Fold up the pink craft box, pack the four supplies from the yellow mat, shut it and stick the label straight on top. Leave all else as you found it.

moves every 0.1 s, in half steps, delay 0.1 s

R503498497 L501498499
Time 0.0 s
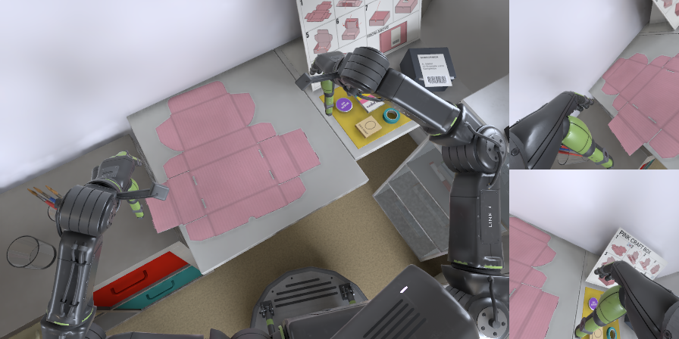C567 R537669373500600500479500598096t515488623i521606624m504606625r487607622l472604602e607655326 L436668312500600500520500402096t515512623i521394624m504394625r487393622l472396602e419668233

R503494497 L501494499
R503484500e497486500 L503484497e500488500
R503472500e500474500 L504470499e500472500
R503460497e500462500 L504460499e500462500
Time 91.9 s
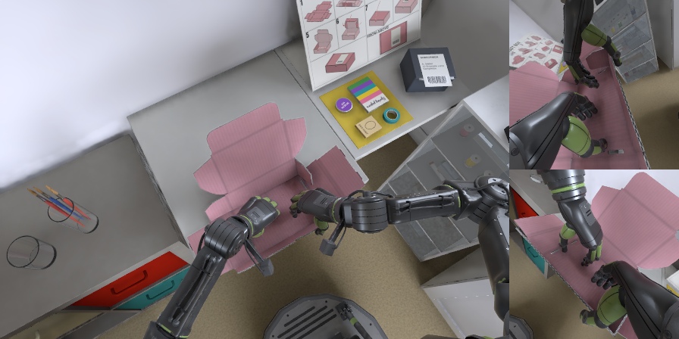C567 R529714305495599487426505567056t515511625i521582625m504582625r487582622l472584609e625680307 L502718304498600504432502427051t515486625i521420626m504421625r488420621l472418609e450680220

R500518500 Li500507499
hold
Rt499502500
Lt501498500i500506500
R499502499
R499512499 Lt502498500
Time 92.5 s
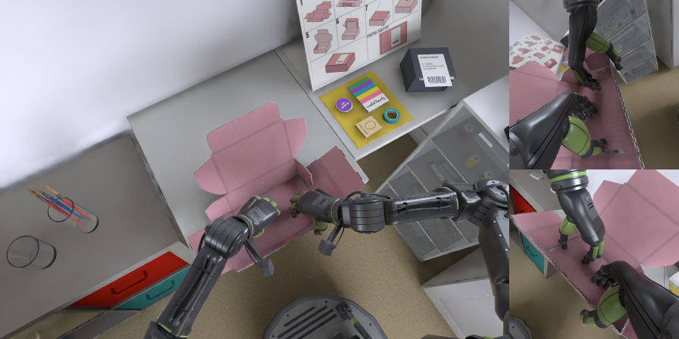C567 R529716305495599487426505568056t515511625i521582625m504582625r487582622l472584609e625681307 L502718304498600504432501427050t515486624i521421625m504421625r488420621l472418609e450680220

R500520500 L496520493
R500520500 L496514493
R500518500t500502500 L496500493t502508501i500497501m500491500r500492500l500492500
L491478492496496501500t502523500i500483501m500479500r500480500l500485497
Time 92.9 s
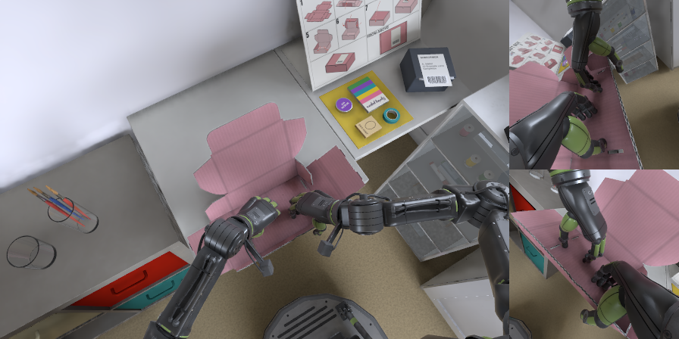C567 R529718305494599487426504568055t515511624i521582625m504581624r487582622l472584609e625682306 L502718304498600504432501427050t515485624i521420625m504421625r488420621l472418609e450680220

Rm499503502 L483454495493488499500t500528498i500472498m500475500r500478500l500482494
Rr500502500 L462448494490470496500t499519498i500478498m500481500l500487494
Rm499504503 L440456490486454492500r500492500l500491496
Rr500503501 L429462484483444492500r500495500
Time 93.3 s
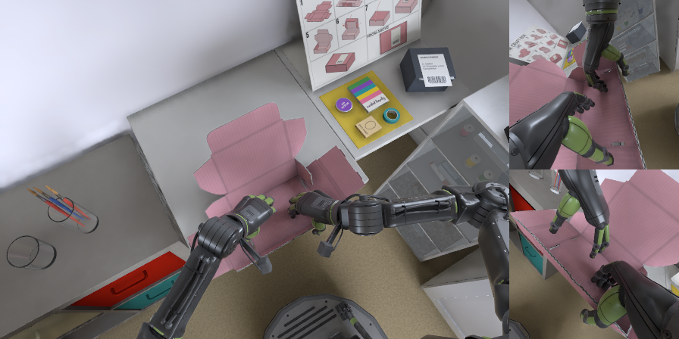C567 R529719306493599488426503568053t515512624i521582625m504579624r487581621l472584609e626682306 L496710301500600497445497417096t516512623i521395624m504395625r488397621l472399604e446676218

Rm499505503 L426464484481442490500
Rm499506503 L429470487481442490500
Rm499507503 L436478491481442490500
L443492498480440492500
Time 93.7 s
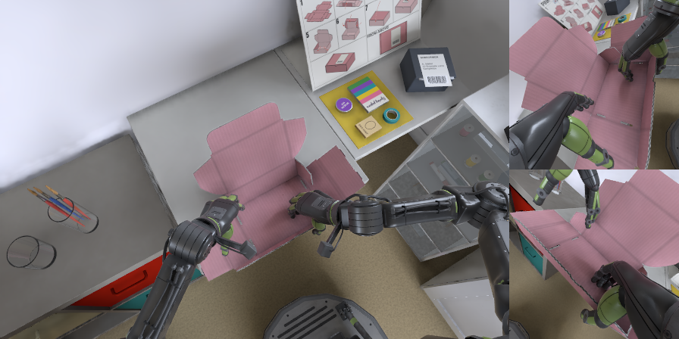C567 R529718305493599489426503568053t515512624i521582625m504579624r487582622l472584609e626682306 L480703298512598485485487402096t515512623i521394624m504394625r488393622l473397603e442671213

Rm500508503r501501500 L452504504480440492500
L461514509481442490500
Rm500509503 L462520511483442492500
Rt501500500m499509504 L462522511481442493500
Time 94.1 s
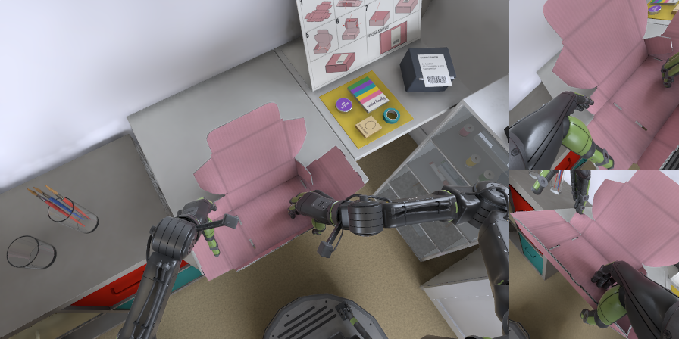C567 R529718306493599489426503568053t515512624i521582625m504579624r488583622l472584609e626682306 L471704298526595480522474406096t515512623i521394624m504394625r488393622l473397603e442671214

Rm499510504r500500499 L468518508483450492500e505496515
Rm499510504 L483510506490470496500
Rm499511503r499499500
Rm500512503 L500498500
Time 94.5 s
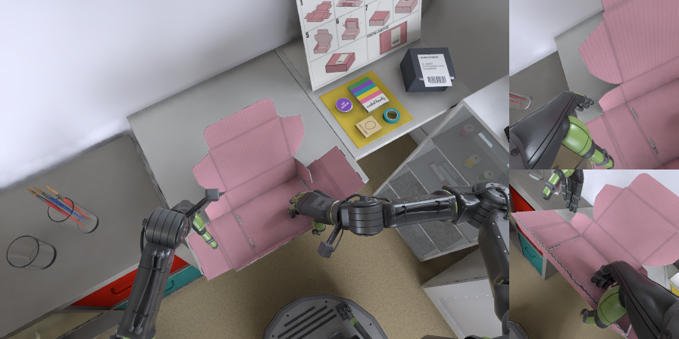C567 R529718306493599489426503568053t515512624i521582625m504579625r488583621l472584609e626682306 L466708300538590480551462423096t515512623i521394624m504394625r488393622l473397603e443671217

Rm500513503
hold
Rm500513503
Rm499514503 L499500501
hold
Rm499515503
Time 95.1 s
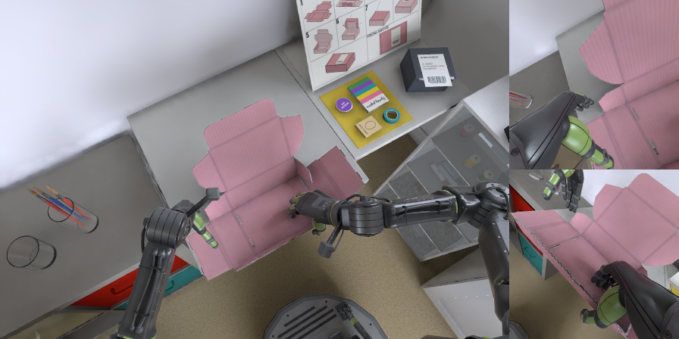C567 R529718305493599489426503568054t515512624i521582625m504580625r487582622l472584609e626682306 L465707300538590480551462423096t515512623i521394624m504394625r488393622l473397603e443671217

Rt500500499
Rm500516503
hold
Rt500500501
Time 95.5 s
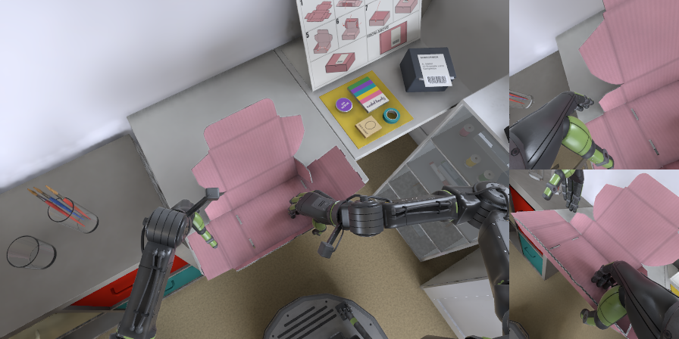C567 R529718305493599489426503568054t515512624i521582625m504580625r487582622l472584609e626682306 L465707300538591480551462423096t515512623i521394624m504394625r488393622l473397603e443671217

Rm499517503
Lt500503499i500496498m500498499
Rm499517503 Lt499511495i500487493m500492495r500495498l499496498
Rm499518503 Lt500518489i500484490m500488492r500491495l499493496
Lt501519486i500481486m500481486r500482488l498485489
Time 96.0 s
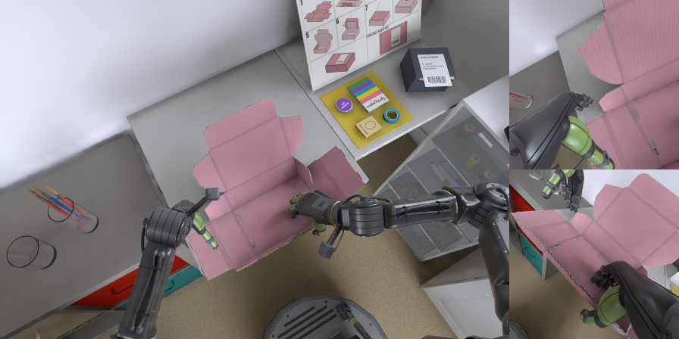C567 R529718305493599489426502568054t515512625i521582625m504581625r487582622l472584609e626682306 L465707300538591480551462423096t515519620i521387621m504389623r488391621l472395602e443671217

Rm500518502 Lt499514488i500486488m500486489r500481486l498484486
Lt497507493m500488491l499487488
Rm500518502 Lt498503497r500492493
Rt499500499m500519502 Lt501501498r500497497l499495494
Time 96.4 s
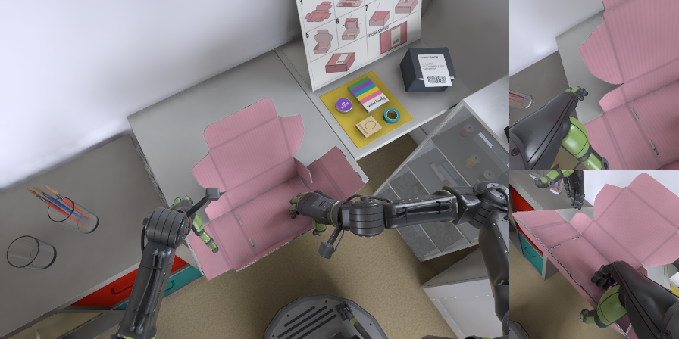C567 R529718305493599489426503568054t515512625i521582625m504581625r487582622l472584609e626682306 L465707300538591480551462423096t514536607i521371607m504372610r488371607l470379588e443671217

L501502501t502501499
L517506508499498499500
L537510516499494499500t500500501i500501501r500501500
R501516501491500494500t500500501 L546512522497492497500
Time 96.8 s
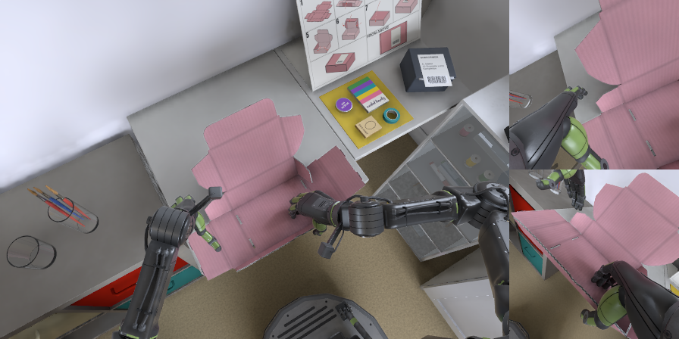C567 R529718305493599489427503568055t515512624i521582625m504581625r487582622l472584609e626682306 L468708301539590480552461424096t515537606i521370607m504370608r487369604l469375584e444671218

R501516501489500495500m499519503 L546512519497492497500
R500516503486500492500e490492507 L543512516497494500500
R499514504481500488500 L540510511497494500500
R499516504479500488500m499519503 L531506497499496501500
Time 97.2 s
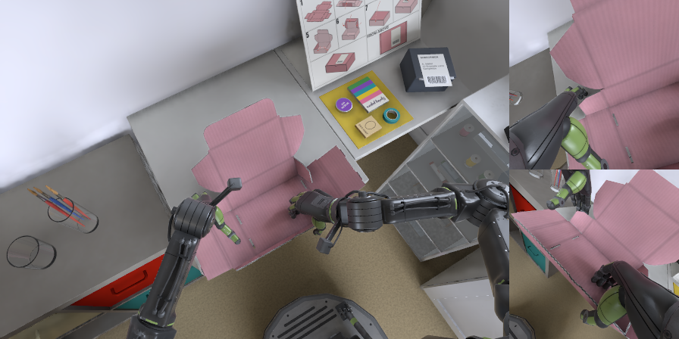C567 R529718306497598482427510567055t515511625i521582625m504581625r487582622l472584609e624680307 L479711305541589481556459428096t515536607i521371608m504370608r487370605l469375584e449674225

R499516504479500488500t501501500 L527504481500498506500t500500499i500499499r500499500
R500516503480500486500 L524502476500498508500
R501516501480500486500t501501499r500501500 L524502473497500509500
R501518501480500489500m499521502 L524504473496500507500
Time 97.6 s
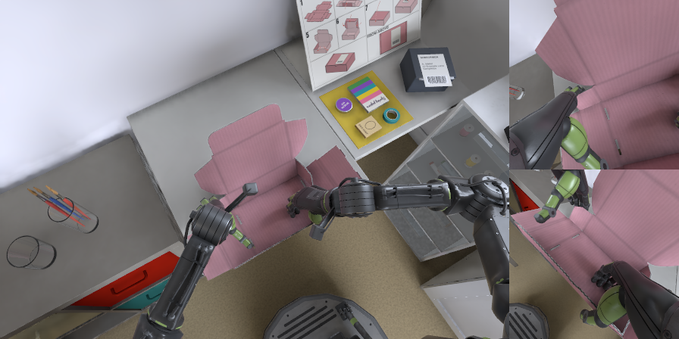C567 R528717306502596473428521566054t515511625i521582625m504580625r487582621l472584609e621679309 L484711301536591482559462429096t515536606i521369606m504370608r487369604l469375584e449675224

R503518500483500489500 L524504473497500506500i500502502
R503520497t499501500m499522502 L524502473499500507500
R504520496491498494500 L524502476497500509500e500498500
Rr500502501 L517502486i501502502e500496503
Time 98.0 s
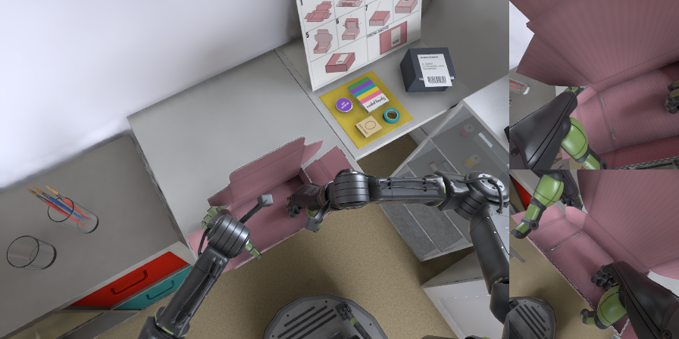C567 R528716306506594467429527564054t515512624i521582625m504581625r487582621l472584609e619678310 L489712294530593481563465430096t515536606i520369606m504370608r487369605l469375584e449676223

R504522496m499522502 L507500496
Li501502502
hold
Li501502501
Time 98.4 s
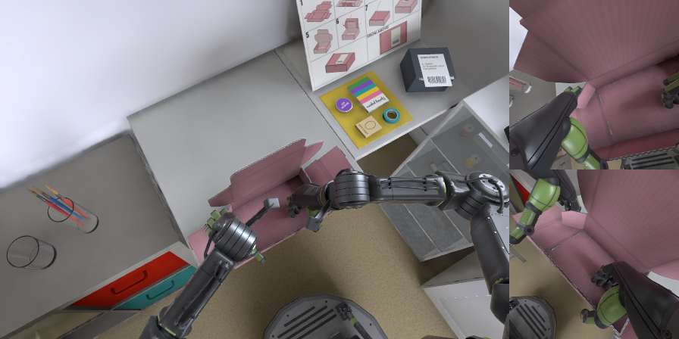C567 R528716307506594467428527564054t515512624i521582625m504581625r487582621l472584609e619678310 L490712294530593480563465430096t515536606i521370607m504370608r487369605l469375584e449675223

Rt499500500m499523502 Lt500499501i501503502m500501501r500501501
Rr500502502 L501506501497500503500
L501510504496500507500i500501501m500501500r500504504l501503504
Rt499500501 L501512504496500510500t500496503i500503502m500502501r500506505l502505506
Rm498523501 L501516504494500509500
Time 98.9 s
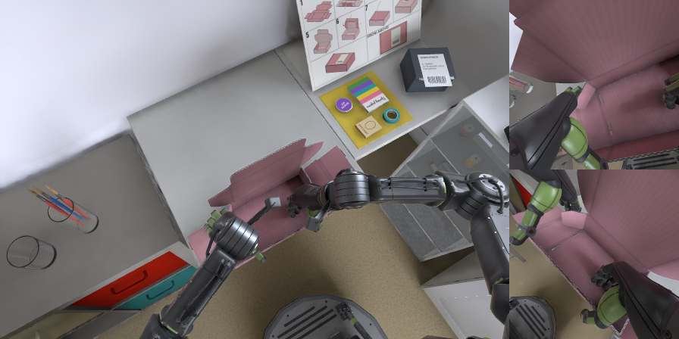C567 R528716306506594467428527564054t515512624i521582625m504581626r487582622l472584609e619678310 L490713294526594479564467431096t515535607i520371608m504371609r488371607l470377585e450675225

L501520504492500503500
L500522506490500499500i501502501
Rt500501500 L499526504490500496500
L500526503491500494500
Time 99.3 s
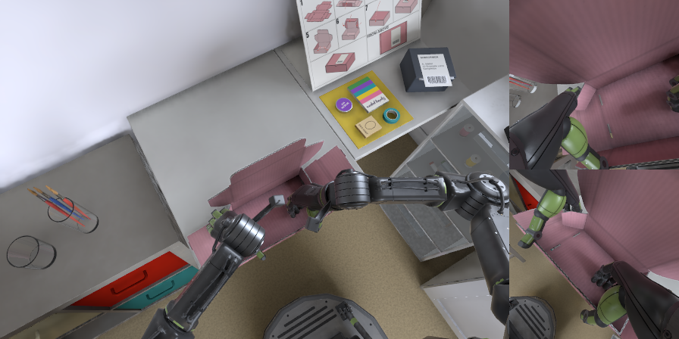C567 R528716306506594467428527564055t514511625i521582625m504582626r487583622l472584609e619678310 L489715295524594477566467433096t515534608i519372608m504372610r488375610l471380589e451676227

Lt501496503i501501501
Rt501500499r501501500 Lt501496503i501502502
Rm499521501 L501520499
hold
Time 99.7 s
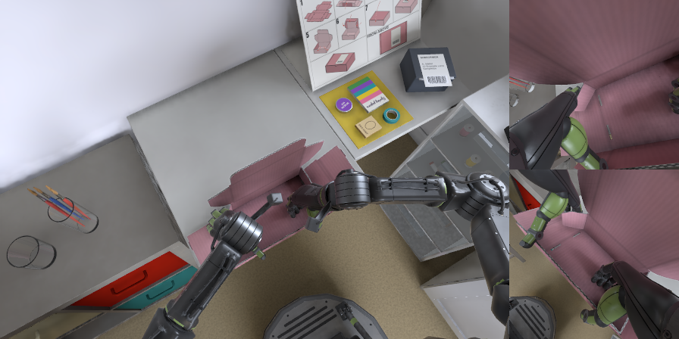C567 R528716306506594467428527564055t515512625i521582625m504583625r487583622l472584609e619678310 L489715295525594477566466433096t514535607i519372607m504372610r488375610l471380589e451676227

hold
hold
Rm499520501
R503522497
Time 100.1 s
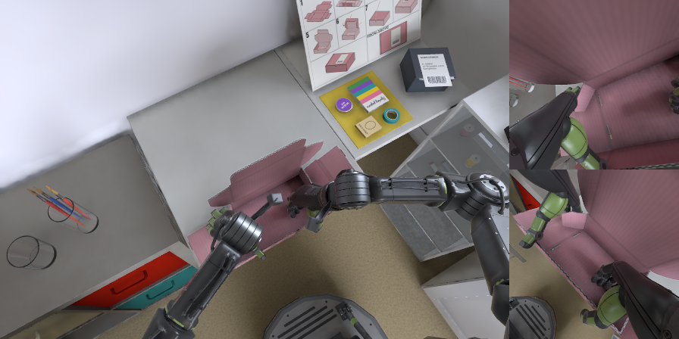C567 R528716306506594467428527564055t515512624i521582625m504583625r488583622l472584609e619678310 L489715295525594477566466433096t514535607i519372608m504372610r488375610l471380589e451676227

R503518497 L501522499494502500500
R503508497 L501522499497502503500
R503486494 L501522499
R503460494m500516502r499499500 L501522499497502500500
R500434497m500506500
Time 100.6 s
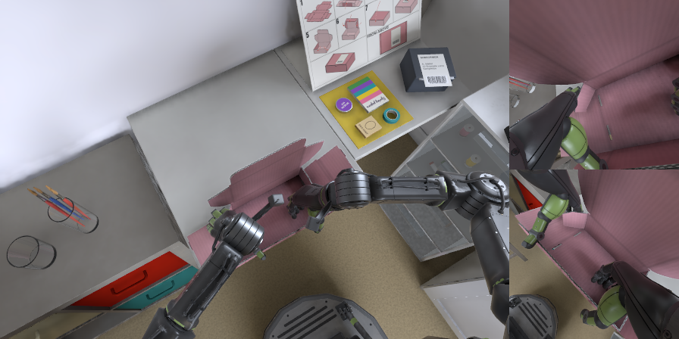C567 R529714305507594465429529564061t515512624i521582625m503594627r488584622l472584609e618677310 L489716295524594477566467432096t514536606i519372608m504372610r488375610l471380589e451676227

R503420500499498501500t500509500i500492500m501498499r499492500l500492500
R509426506502492507500t500512500i500488500m501494498r500488500l500488500 L501522496497500503500
R517442514504480513500t500511500i500488500m501492499r500488500l500489500
R526462525508466524500t500509500i500489500m500489499r500488500l500490500
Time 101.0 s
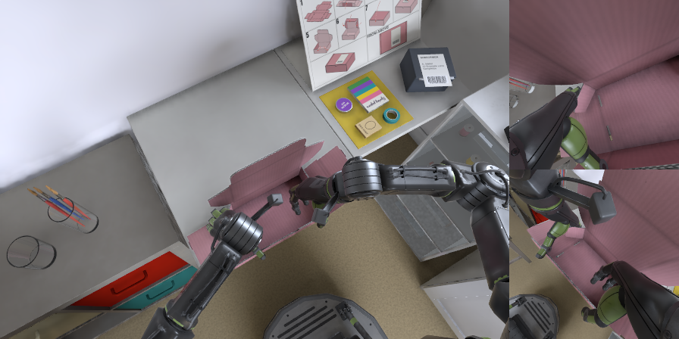C567 R530698306506594466425526560050t515520624i521573625m504597625r487575622l472575609e620670313 L489716295524594477566467432096t514536606i519373608m504372610r488375610l471380589e451676227

R533478535512458531500t500508500i500495500m500488500r500494500l500495500
R537484539512454534500t500501500i500496500m500488500r500495500l501496500
R537486539513454535500t500502500i500498500m500488500
R539486540513454535500t500502500m500488500
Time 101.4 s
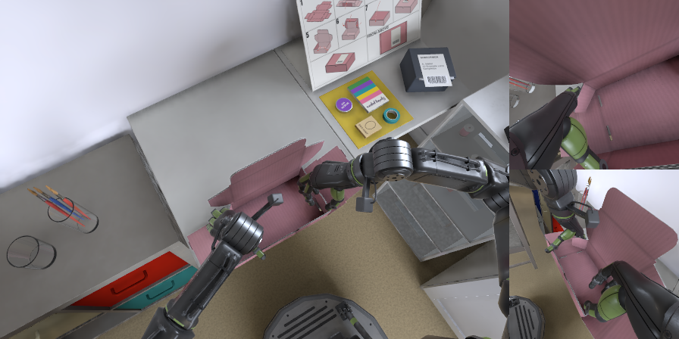C567 R536693312495596473408506538033t515527624i521566625m504584625r487566622l472568609e633670309 L489716295524594477566467432096t514536606i519373608m504372610r488375610l471380589e451676227

R539486540513452535500m500488500l500499500
R538486542513452535500m500488500
R536488540513452535500t500502500i500498500m500501500
R536488540513452535500t499500500i500500499m500501500
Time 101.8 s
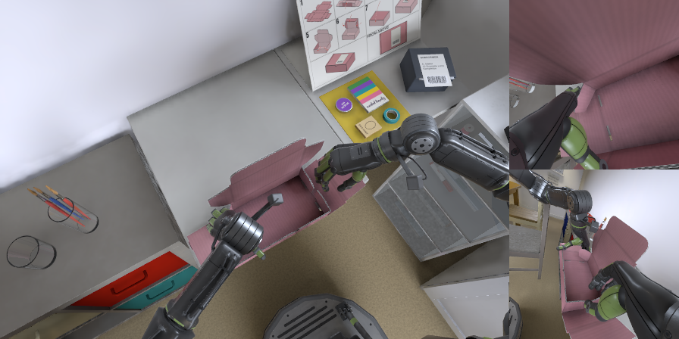C567 R544690322478595478403478503023t515529624i521564626m504570625r487565622l473567609e644670304 L489716295524594477566467432096t514536606i519373608m504372610r488375610l471380589e451676227

R536488540513454535500t500502500i500499500m500499500
R540492542511458535500t500508498i500496499m500494499
R546498542508466535500t501514495i500493498m500493498
R556508540499478535500t500498500i500502500m500496500
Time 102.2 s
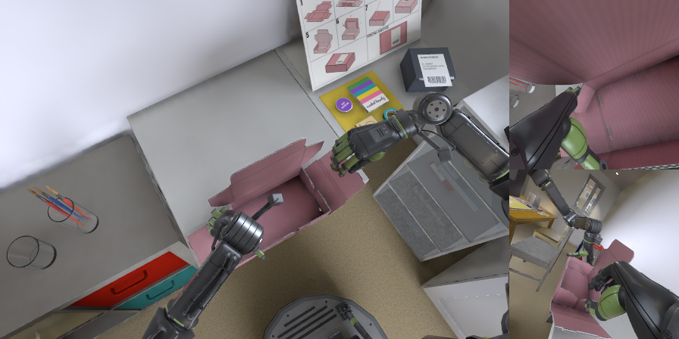C567 R553687331460588476417454469019t515531624i521563625m504568625r487565622l473567609e642675303 L489716295524594477566467432096t514536606i519373608m504372610r488375610l471380589e451676227

R562520540491486536500
R561532537486494531500
R553544532486498523500e487514499
R539562523490500513500
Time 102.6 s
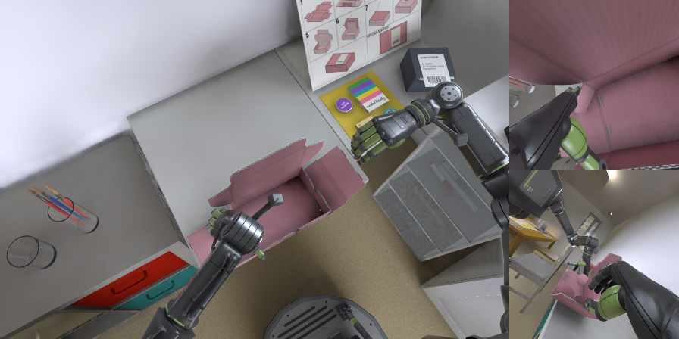C567 R565691339441573467436432463018t515531624i521564625m504564625r487565622l473567609e639679302 L489716296524594477566467433096t514536606i519373608m504372610r488375610l471380589e451676227

R523574517497500506500
R516582510499498501500
R513572507
R506540503
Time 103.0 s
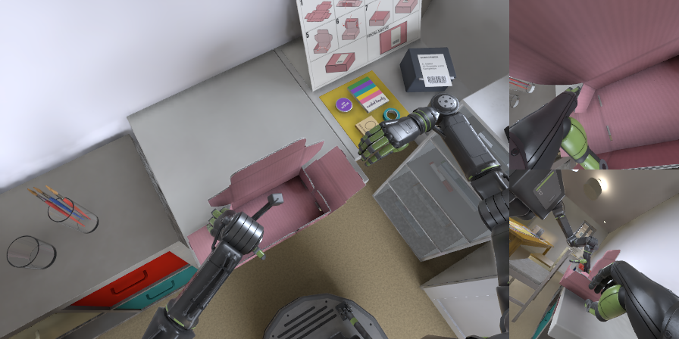C567 R572706343435567463442426466019t515530624i521564625m504564625r487565622l473567609e634683302 L489716296524594477566467433096t514536606i519373608m504372610r488375610l471380589e451676227

hold
R499498501
R499498501
hold
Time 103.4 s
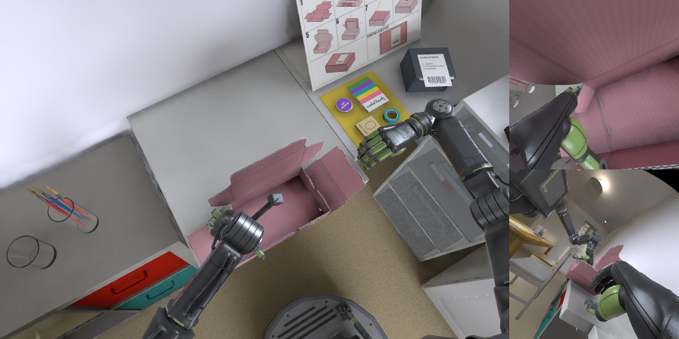C567 R573711344436567463442426466019t515530624i521564625m504564625r487565622l473567609e631684303 L489716296524594477566467433096t514536606i519373608m504372610r488375610l471380589e451676227

hold
R480512489509512506500
R460522478516522510500
R454514473514522508500e546528452
